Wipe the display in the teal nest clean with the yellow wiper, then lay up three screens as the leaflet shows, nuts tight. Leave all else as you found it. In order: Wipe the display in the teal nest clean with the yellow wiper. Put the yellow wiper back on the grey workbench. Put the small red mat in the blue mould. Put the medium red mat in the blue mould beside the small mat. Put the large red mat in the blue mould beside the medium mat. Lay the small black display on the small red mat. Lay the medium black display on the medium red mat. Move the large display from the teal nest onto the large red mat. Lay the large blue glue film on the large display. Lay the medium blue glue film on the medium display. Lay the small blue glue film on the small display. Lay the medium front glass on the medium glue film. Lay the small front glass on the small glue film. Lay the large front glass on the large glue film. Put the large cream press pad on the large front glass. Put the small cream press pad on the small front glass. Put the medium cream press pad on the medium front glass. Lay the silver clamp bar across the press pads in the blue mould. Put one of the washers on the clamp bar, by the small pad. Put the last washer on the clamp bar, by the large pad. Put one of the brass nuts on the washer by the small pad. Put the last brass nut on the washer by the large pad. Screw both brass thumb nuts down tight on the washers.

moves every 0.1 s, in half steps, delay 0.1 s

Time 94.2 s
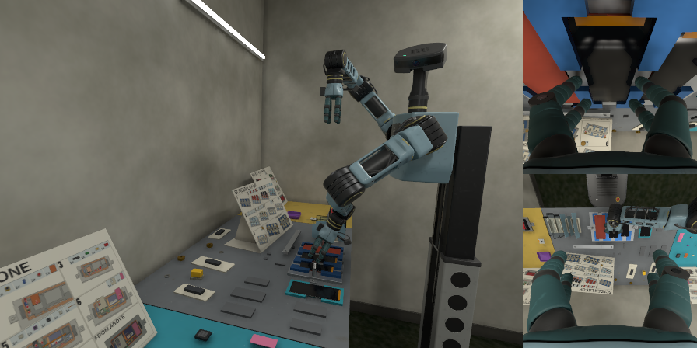C509 R567487527500600500469500405112t519434631i519566631m481566631r481434631e612448587 L557621524458590514468500405070t518541632i519455631m481464631r481537631e560538452

L501440498i500503500m500494500r500505500
L496422495t500505500i500499500m500490500r500509500
L483428478501500498500e479456464
L465446456499500497500
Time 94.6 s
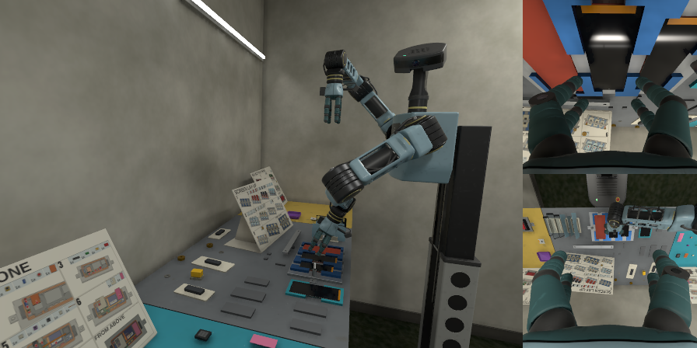C509 R567487527500600500469500405112t519434631i519566631m481566631r481434631e612448587 L555610522458590514468500405075t518545632i519455631m481456631r481544631e557533448

L447472429499498495500
L429490407498498492500
L419502394496498491500
L413506388496500491500
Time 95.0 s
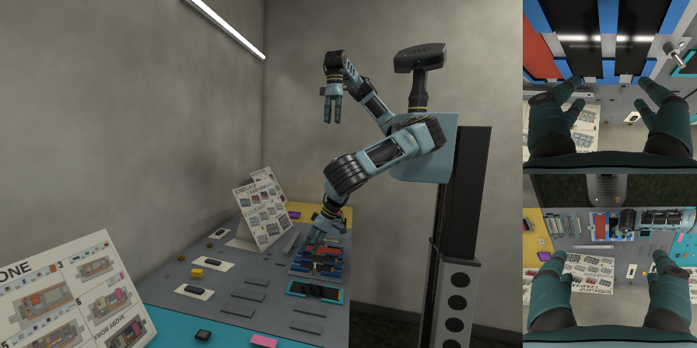C509 R567487527500600500469500405112t519434631i519566631m481566631r481434631e612448587 L544608508462592513469500405076t518546632i519454631m481454631r481546631e557526434

L412508385496500491500e520450414
L412506385496500491500
L411506387498500492500
L411506387498500492500
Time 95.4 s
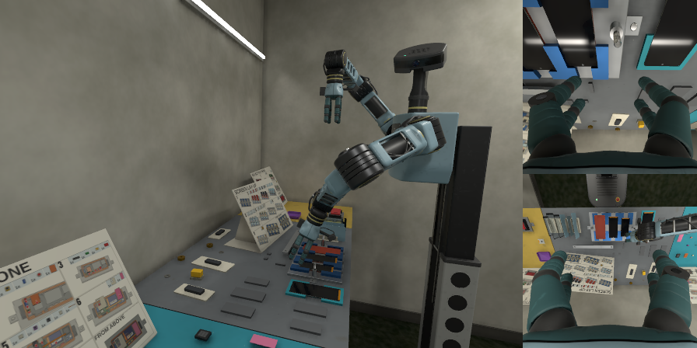C509 R567487527500600500469500405112t519434631i519566631m481566631r481434631e612448587 L530610489467594511468500405076t518546632i519454631m481454631r481546631e561518421

L411506387498498492500
L413506388496498491500
L421504398
L432504411497500494500
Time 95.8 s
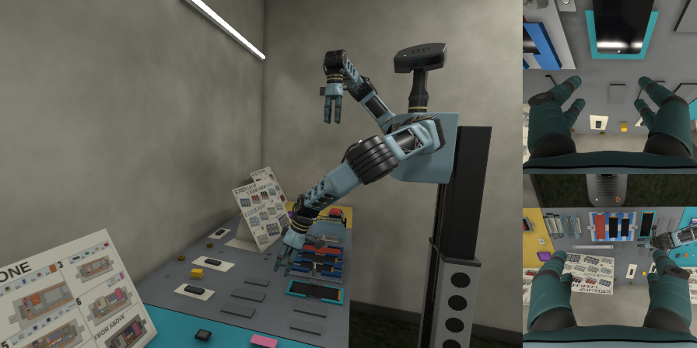C509 R567487527500600500469500405112t519434631i519566631m481566631r481434631e612448587 L516611471472595510469501405076t518546632i519454631m481454631r481546631e564514414

L449502433
L464500455
L482500475e495494504
L493498489
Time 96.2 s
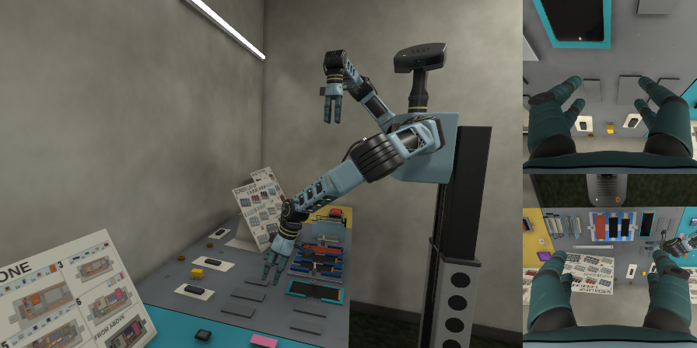C509 R567487527500600500469500405112t519434631i519566631m481566631r481434631e612448587 L510612464474596509469501405076t518546632i519454631m481454631r481546631e565513413

L499498497
hold
hold
B499500500
B492497500
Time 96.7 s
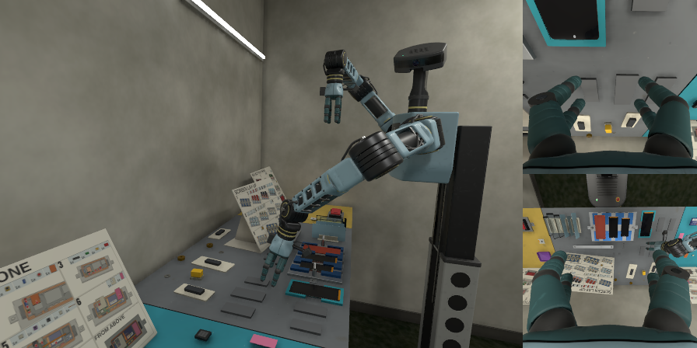C509 R567487527500600500469500405112t519434631i519566631m481566631r481434631e612448587 L510612464473596509469500405076t518546632i519454631m481454631r481546631e565512413

B480493500
B466489500
B454485500
B446482500
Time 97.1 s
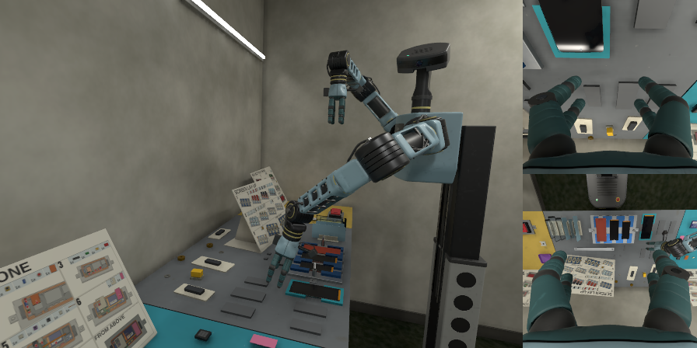C509 R576487527501600500468500405112t519434631i519566631m481566631r481434631e627448587 L520612464474596509469500405076t518546632i519454631m481454631r481546631e579512412

B444481501
L501500503498500499500 B447482501
L495504501 B454485500
B464489500
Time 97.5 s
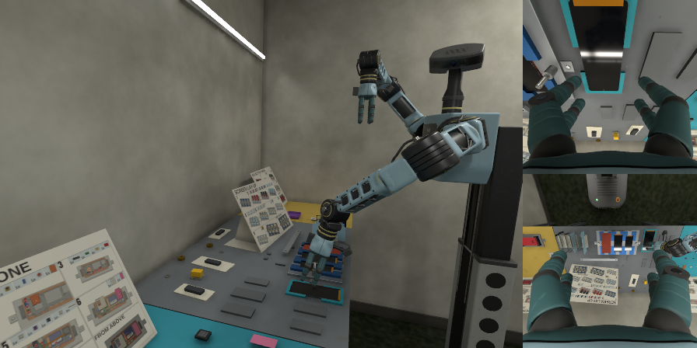C509 R604486527500600500469500405112t519434631i519566631m481566631r481434631e649448587 L546611464473596509469500405076t518546632i519454631m481454631r481546631e602513413

B478493500
hold
hold
hold
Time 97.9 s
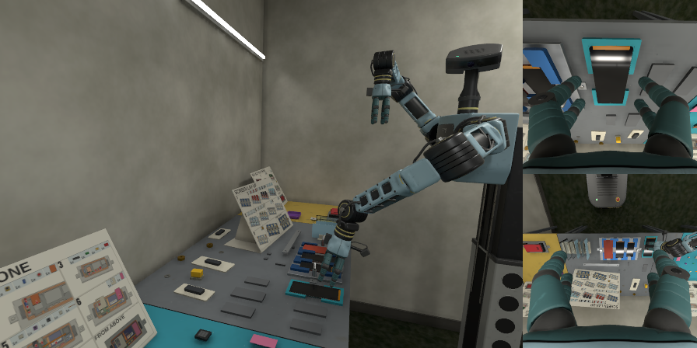C509 R612486527500600500469500405112t519434631i519566631m481566631r481434631e655448587 L554611464473596508469500405076t518546632i519454631m481454631r481546631e608513413

hold
hold
hold
hold
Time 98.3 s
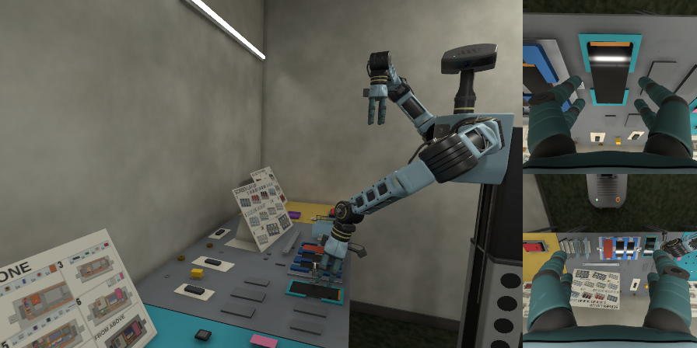C509 R610487527500600500469500405112t519434631i519566631m481566631r481434631e655448587 L553612464474596508469500405076t518546632i519454631m481454631r481546631e608512413

hold
hold
L492506505
L484512507
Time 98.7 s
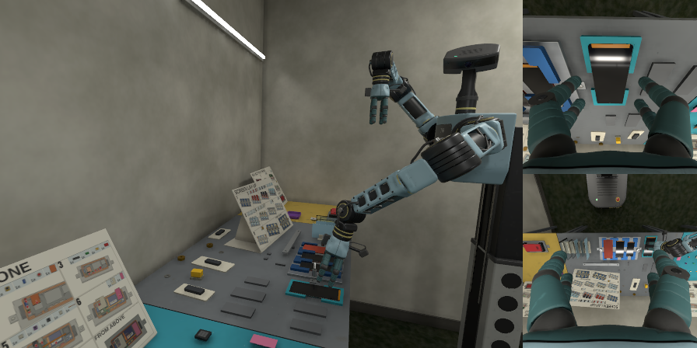C509 R610487527500600500469500405112t519434631i519566631m481566631r481434631e655448587 L553612464474596508469500405076t518546632i519454631m481454631r481546631e608513413

L467526513
L452540518
L447550520
L449552519
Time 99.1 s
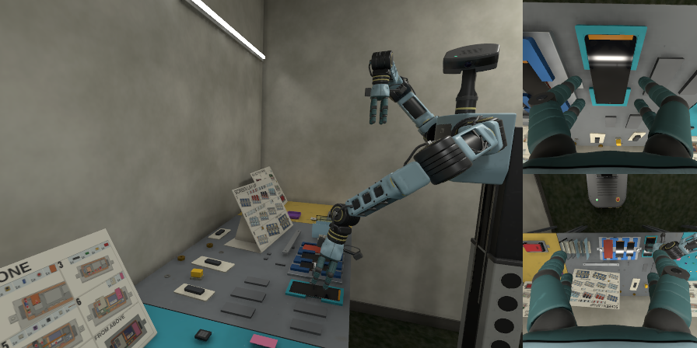C509 R610487527500600500469500405112t519434631i519566631m481566631r481434631e655448587 L546618466474596509469500405076t518546632i519454631m481454631r481546631e604517420

L464546514
L482538508
L494526503
L502518501
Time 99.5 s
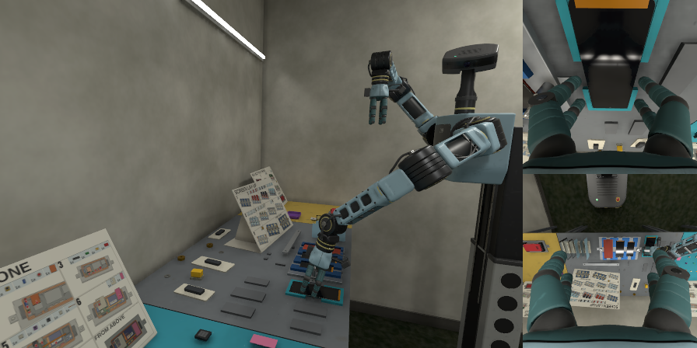C509 R610487527500600500469500405112t519434631i519566631m481566631r481434631e655448587 L541624468474596509469500405076t518546632i519454631m481454631r481546631e602522427

L502510501
hold
hold
Lt500499500
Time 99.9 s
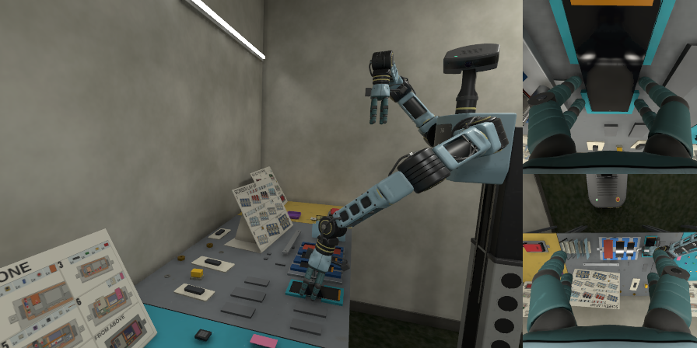C509 R611487527500600500469500405112t519434631i519566631m481566631r481434631e655448587 L541625468474596508469500405076t518547631i519454631m481454631r481546631e602522428

Lt500499499
hold
hold
hold
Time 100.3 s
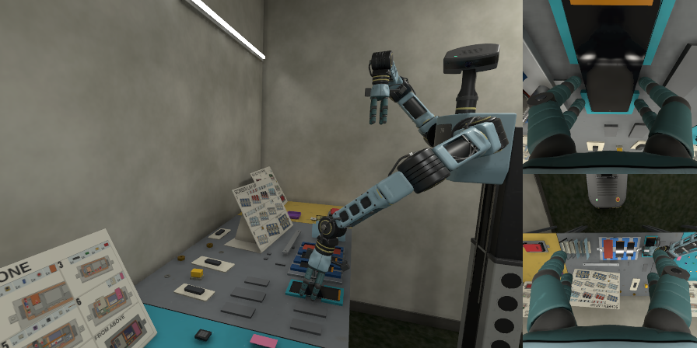C509 R610487527500600500469500405112t519434631i519566631m481566631r481434631e655448587 L541625467474596509469500405076t518546630i519454631m481454631r481546631e602522428

L503504502
L503502502500500500500t500493501i500505500m500505500r500495500
hold
Li500505500m500505500
L503502502i500505500m500505500r500495500
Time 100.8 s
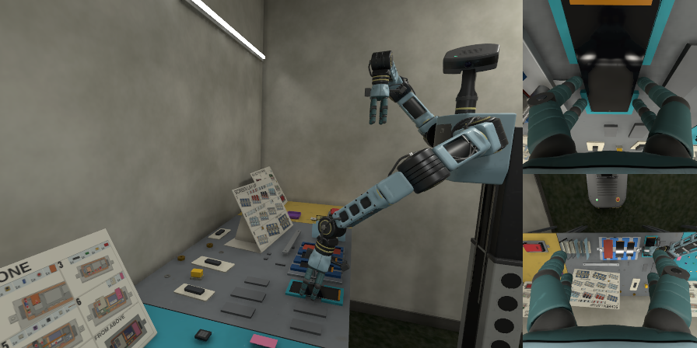C509 R610487527500600500469500405112t519434631i519566631m481566631r481434631e655448587 L541625467474596509469500405071t518544631i519456631m481459631r481542631e602522428

Lt500495500i500505500
Lt500499500i500502500m500501500r500499500
Lt500498500i500503500m500502500r500499500
Lt500497500i500504500m500502500r500498500
hold
Lm500502500
hold
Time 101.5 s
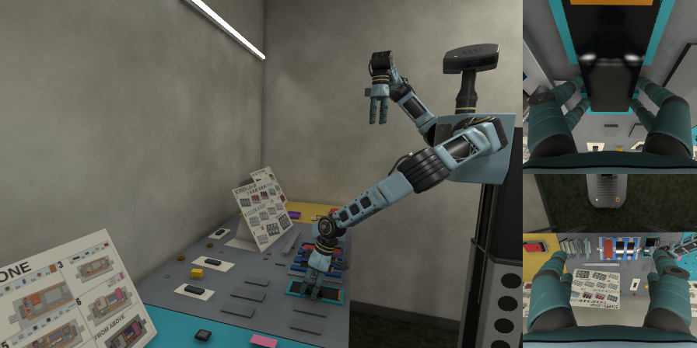C509 R610487527500600500469500405112t519434631i519566631m481566631r481434631e655448587 L541625467474596509469500405070t518543631i519457631m481464631r481537631e602522428

L503498502
L503492502
L502484501
L503480499502498501500
L503482499502494501500
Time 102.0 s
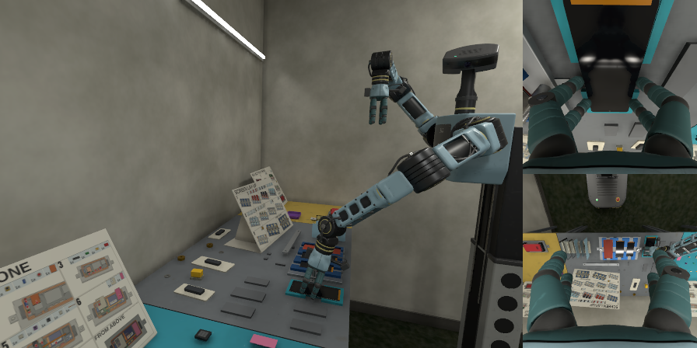C509 R610487527500600500469500405112t519434631i519566631m481566631r481434631e655448587 L541624467474596509469501405069t518543631i519458631m481464631r481537631e602521427

L503490499500490500500
L502498501500488500500
L502506501500490500500
L502510501500492500500
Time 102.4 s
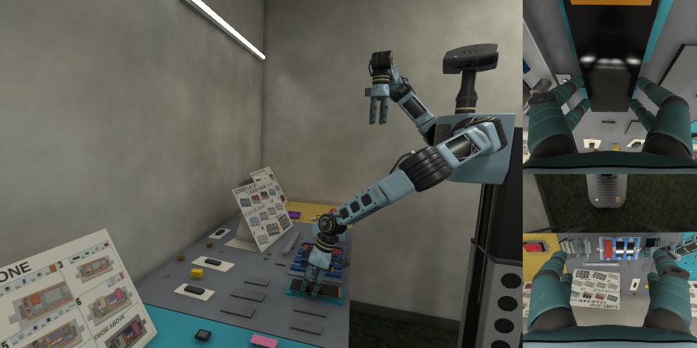C509 R610487527500600500469500405112t519434631i519566631m481566631r481434631e655448587 L541623467474596508475501403069t518543631i519458631m481464631r481537631e602521426

L503510499
L504508500
Lr500499500
Lt500499500i500501500
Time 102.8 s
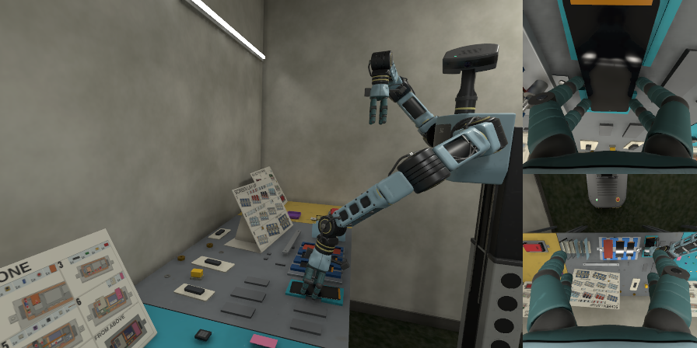C509 R610487527500600500469500405112t519434631i519566631m481566631r481434631e655448587 L541625467474596507476501403069t518543631i519458631m481464631r481537631e602522427

Lt500501500i500499500m500499500r500501500
Lt500503500i500497500m500496500r500504500
L502498501t500505500i500495500m500494500r500506500
Lt500506500i500494500m500489500r500510500
Lt500503500i500497500
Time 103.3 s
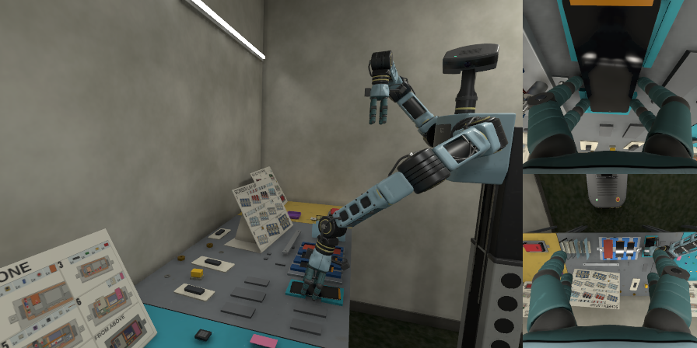C509 R610487527500600500469500405112t519434631i519566631m481566631r481434631e655448587 L541625467474596507476501403077t518547631i519454631m481460631r481541631e602522427

hold
Lt500499500
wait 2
L503498502499504502500
L503498502500506500500
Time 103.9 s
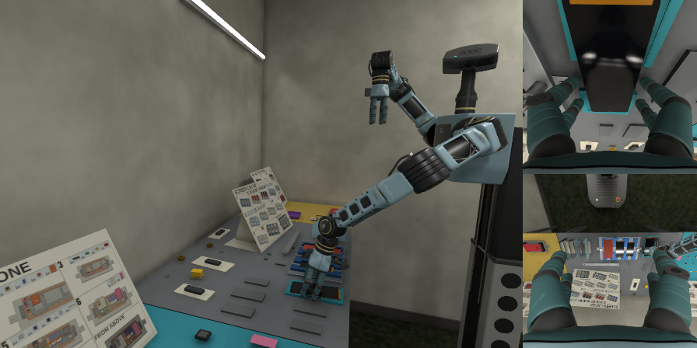C509 R610487527500600500469500405112t519434631i519566631m481566631r481434631e655448587 L541625467474596507476501403080t518548631i519452631m481452631r481547631e602522427

L503498502500510500500
L503500502500514500500
L505500503498516499500
L505500503498518499500e497496505
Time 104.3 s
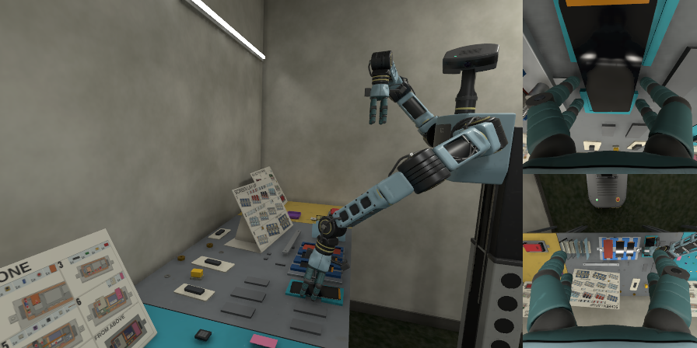C509 R610487527500600500469500405112t519434631i519566631m481566631r481434631e655448587 L541625467474596509471501404080t518548631i519452631m481452631r481547631e602522427

L505498503498518499500
L503498502500516500500t501500500
L503498502500516500500
L503498502500516500500
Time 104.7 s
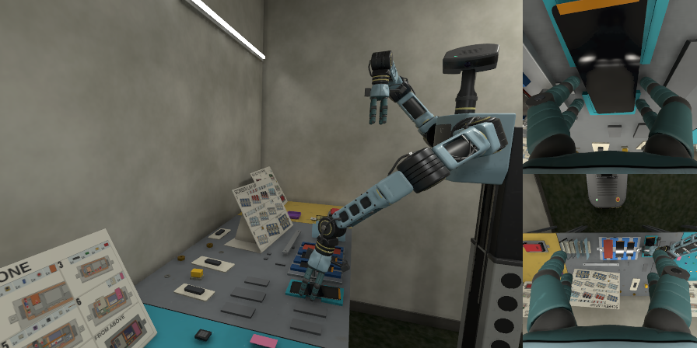C509 R610487527500600500469500405112t519434631i519566631m481566631r481434631e655448587 L542625468476596511461500408080t519548631i519452631m481452631r481547631e602522427

L503500502500516500500
L503500502500512500500
Lt500500501
L503500502500504500500
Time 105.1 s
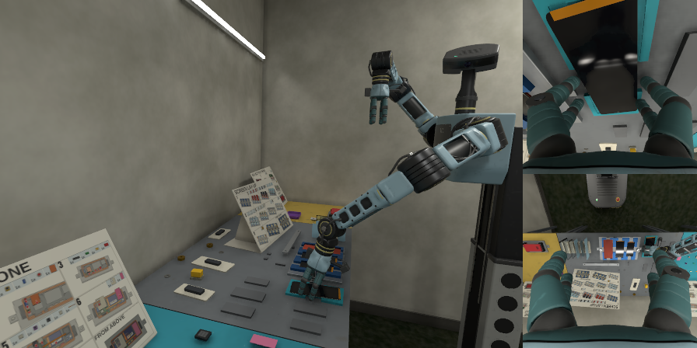C509 R610487527500600500469500405112t519434631i519566631m481566631r481434631e655448587 L542625468477596512454500411080t519548631i519452631m481452631r481547631e602522427

Lt499499501
Lt499499500
hold
hold
Lt500496500i500506500m500505500r500496500
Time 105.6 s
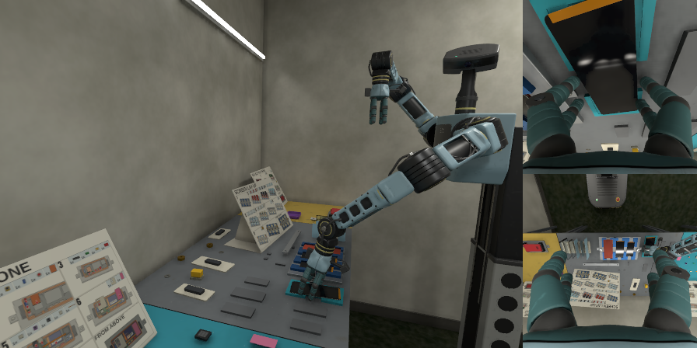C509 R610487527500600500469500405112t519434631i519566631m481566631r481434631e655448587 L542625468477597512453500412080t518548631i519452631m481452631r481547631e602522427

hold
Lt500495500m500505500r500496500
L503500502500500500500t500495500i500503500m500503500r500496500
Lt500499500i500503500r500499500
